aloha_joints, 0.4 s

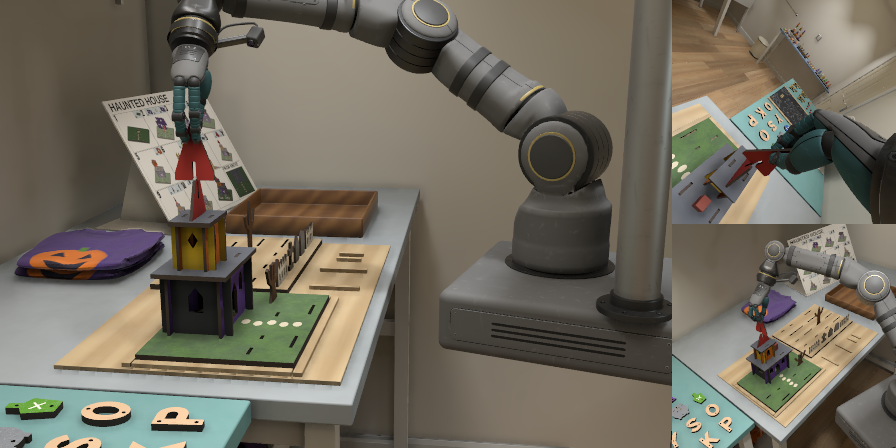R joints 9 50 66 53 -8 84 -72, 477 274 279, 0 5 -100, -34 94 5, 0, tips 14 32 104, 18 45 105, 3 44 105. Torso joints 519. Base. Camera -150 1154 415, 42 -87 -23, -90 -43 -1
[0.158, 0.879, 1.155, 0.928, -0.143, 1.458, -1.248, 0.00, 0.014, 0.032, 0.104, 0.018, 0.045, 0.105, 0.003, 0.044, 0.105, 0.519, 0.000, 0.000, 0.000]

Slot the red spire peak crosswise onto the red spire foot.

[0.190, 0.881, 1.146, 1.020, -0.150, 1.387, -1.273, 0.00, 0.014, 0.039, 0.102, 0.017, 0.039, 0.104, 0.003, 0.042, 0.104, 0.519, 0.000, 0.000, 0.000]
